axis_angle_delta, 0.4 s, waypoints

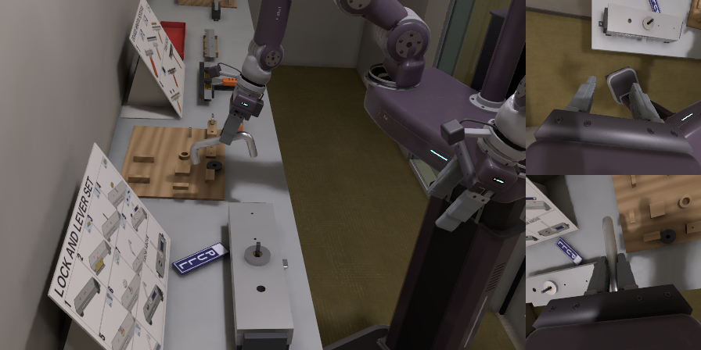R 417 -328 200, 36 -6 -93, -48 -87 -13, 18. L 348 253 381, 22 -29 -93, -53 -84 14, 60. Base. Camera 969 685 879, -46 -69 -56, -86 50 8

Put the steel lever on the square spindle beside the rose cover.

right position: 3.9 15.4 -0.6; rotation: -0.57 0.80 0.21 11.4; gripper: 0.0
left position: 0.0 0.1 0.0
base: 0.0 0.0 0.0
